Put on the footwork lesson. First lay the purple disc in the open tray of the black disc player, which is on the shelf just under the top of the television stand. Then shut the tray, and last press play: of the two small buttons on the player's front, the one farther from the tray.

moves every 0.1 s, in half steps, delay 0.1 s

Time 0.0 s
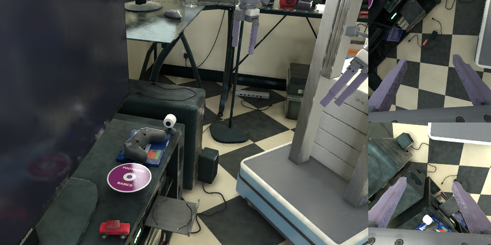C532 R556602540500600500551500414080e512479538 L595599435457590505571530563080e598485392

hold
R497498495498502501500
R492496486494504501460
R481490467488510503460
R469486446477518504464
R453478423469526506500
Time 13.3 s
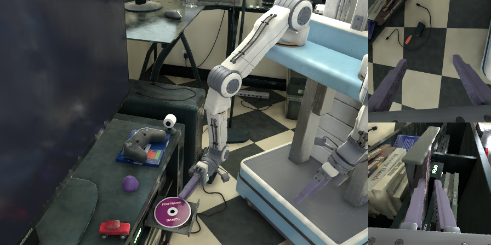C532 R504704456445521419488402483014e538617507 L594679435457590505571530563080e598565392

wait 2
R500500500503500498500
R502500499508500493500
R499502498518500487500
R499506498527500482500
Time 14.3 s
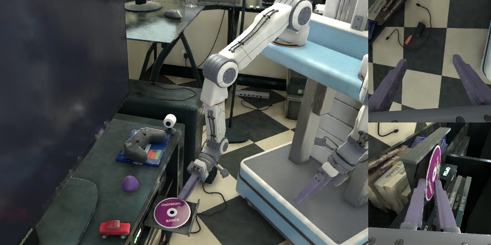C532 R504705456449544426475410464014e533606501 L594679435457590505571531563080e598565392

R508504509532500479500
R511502515528500481500
R516496523525500483500
R520488530523500484500
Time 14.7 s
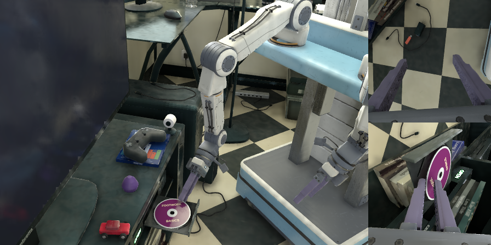C532 R505706458455562435465422449014e530594497 L594679435457590505571530563080e598565392

R525478536522500485500
R527472540522500485500
R524474534518500487500
R518478527513500490500
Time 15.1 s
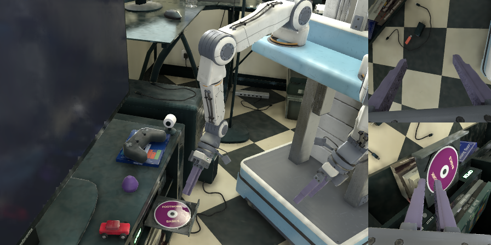C532 R508703462460572443460430441014e528584495 L594679435457590505571530563080e598565392

hold
hold
R501498502
hold
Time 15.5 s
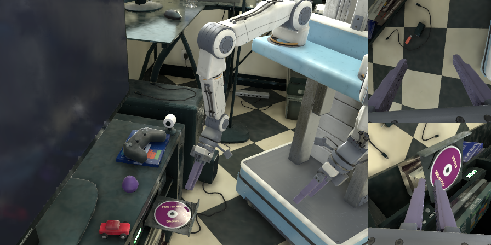C532 R510700466463576447457435437014e527579495 L594679435457590505571530563080e598565392

hold
R509502499502504499500
R522504499503508498486
R545508497505514497500
R563510493506522494500
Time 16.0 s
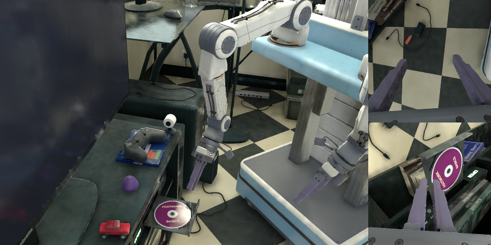C532 R512701466463577448455436438000e528579493 L594679435457590505571530563080e598565392

R580516486508528493500
R583520475509534492500
R567524459509534492500
R544526444508532493500
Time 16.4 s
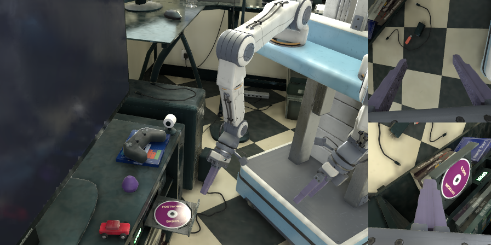C532 R523703464459580456445440442000e539580481 L594679435457590505571530563080e598565392

R517526433508530493500
R494524430505526493500
R476518438503522494500
R464514454502518496500
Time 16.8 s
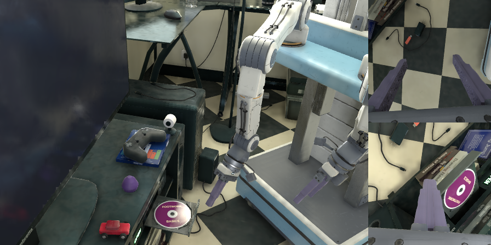C532 R527708453455584468432445451000e553581471 L594679435457590505571530563080e598565392

R456510477502514499500
R452506493500510500500
R452502505498506501500
R458500508498506501500
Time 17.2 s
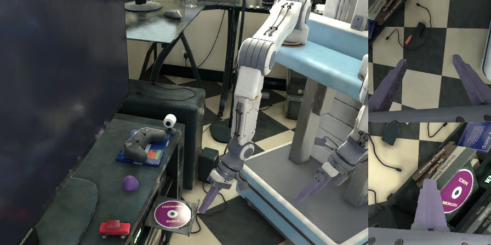C532 R521709449454584472428446456000e553582472 L594679435457590505571530563080e598565392

R467500507
R478500506
R487500505
R494500501
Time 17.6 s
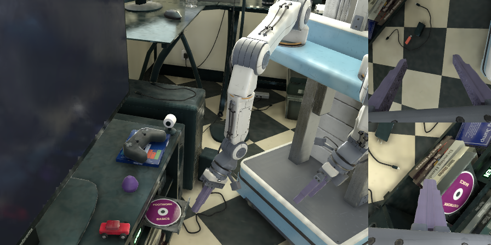C532 R515709450453584473427446458000e549583474 L594679435457590505571530563080e598565392

hold
hold
hold
R497500506499504503500
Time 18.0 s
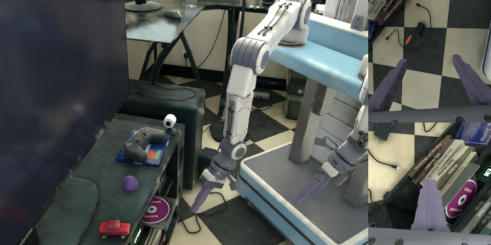C532 R514709450453584473427446458000e549583474 L594679435457590505571530563080e598565392

R493500516498508504500
R484498532499516505500
R474498547498524508500
R465498564497532511500
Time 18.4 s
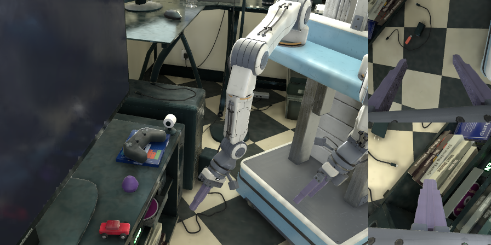C532 R513709453450583475426444462000e549583475 L594679435457590505571531563080e598565392

R460498574496538514500
R455498582496540516500
R451498584496542516500
R448500581496540516500
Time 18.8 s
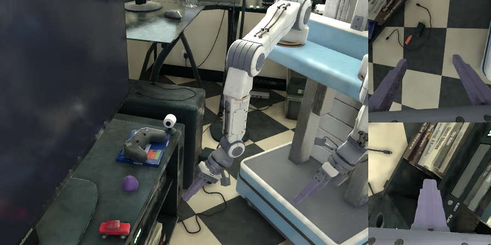C532 R507709463441579482425439476000e547585477 L594679435457590505571530563080e598565392

R444502571496536514500
R445502557497528511500
R449504543498522508500
R460504530500516507500
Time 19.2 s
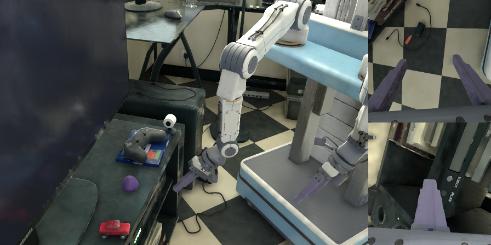C532 R498709476432573495427432494000e543589480 L594679435457590505571530563080e598565392

R470502520500510504500
R484502512
hold
hold
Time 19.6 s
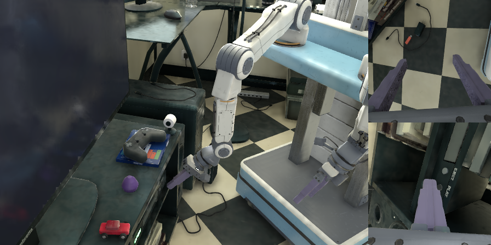C532 R493710479430572498428430498000e540591483 L594679435457590505571530563080e598565392

hold
R494500501
R488500503
R481500504
R480500505
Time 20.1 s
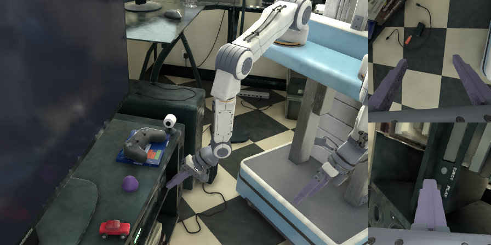C532 R492710479430572499428430498000e540591484 L594679435457590505571530563080e598565392

R481500504
R486500504
hold
hold
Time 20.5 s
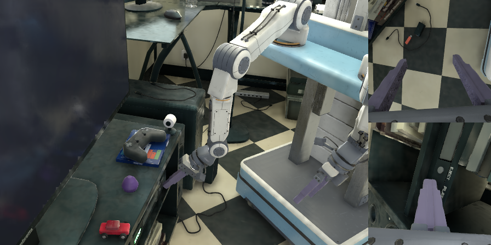C532 R489710480430572499428430498000e538591486 L594679435457590505571531563080e598565392

hold
R500498500
R508498498
R522494494499500498500
R541488490501500497500
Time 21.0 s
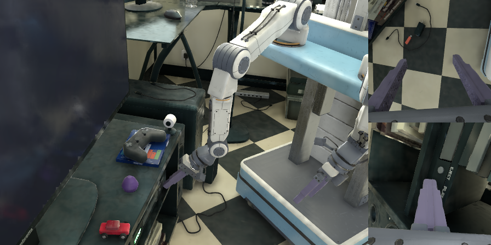C532 R490710480431572498428431498000e538591485 L594679435457590505571530563080e598565392

R560480484500500493500
R574470480500500488540
R584460477500500484540
R587454479500500479540
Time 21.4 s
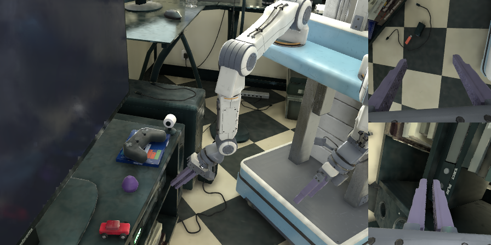C532 R499707477434575498425434498025e542587481 L594679435457590505571530563080e598565392

R583454480500500477540
R572456484501500478530
R553466488501500481500
R536476491501502486500
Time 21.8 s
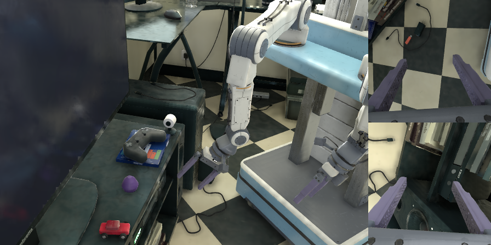C532 R512699474443582498418443498080e547575474 L594679435457590505571530563080e598565392

R520486495
hold
hold
hold
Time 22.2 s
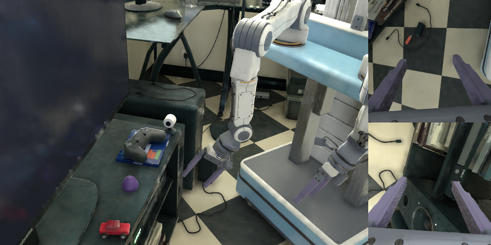C532 R515697473447585499415447499080e549569473 L594679435457590505571530563080e598565392

R500500500
hold
hold
hold
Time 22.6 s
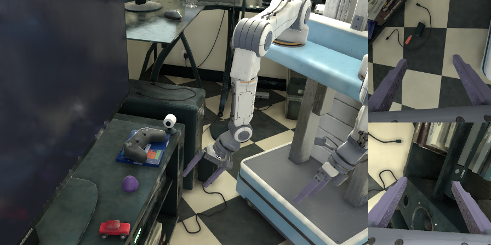C532 R515697473447585499415447499080e549569473 L594679435457590505571530563080e598565392

hold
hold
hold
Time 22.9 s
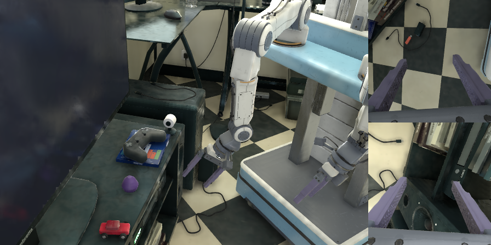C532 R515697473447585499415447499080e549569473 L594679435457590505571530563080e598565392

hold
hold
hold
hold
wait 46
done
